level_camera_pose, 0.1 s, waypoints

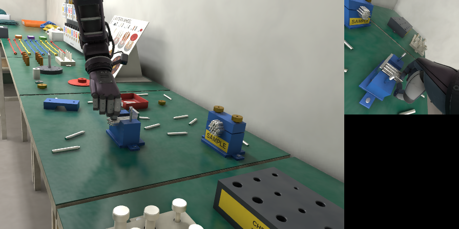R -121 260 679, 3 100 2, 48 0 -88, 4, tips 15 25 91, 16 47 91, 5 37 57, -8 35 51, -18 34 46. Base. Camera 312, 4 32 95, 99 -11 0
R470565420503600502548500412004t500500500i500500500m500500500r500500500l500500500 B500500500

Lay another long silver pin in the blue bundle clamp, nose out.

R469563419503600502548500412011t500497500i499508500m500500502r500500502l501500502
